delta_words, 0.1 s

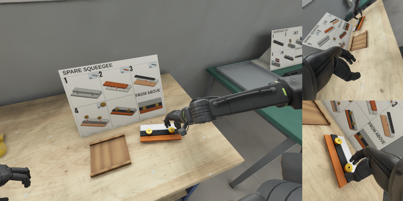R 92 493 349, 2 100 -2, -63 3 77, 34, tips 13 16 105, 20 63 106, 5 62 106, -8 34 53, -18 32 48. L -353 412 97, 0 100 0, -57 0 -82, 34, tips 12 -16 104, 20 -62 105, 5 -62 105, -8 -34 56, -18 -33 50. Base. Head -20 43. Camera 1423, 0 68 73, 100 0 0

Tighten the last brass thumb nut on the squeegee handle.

R right 1 ccw 18 close 1t500500500i500500500m500500500r500500502l500500501 L left 1 open 1t500500500i500501500m500500500r500500500l499500499 B500500500
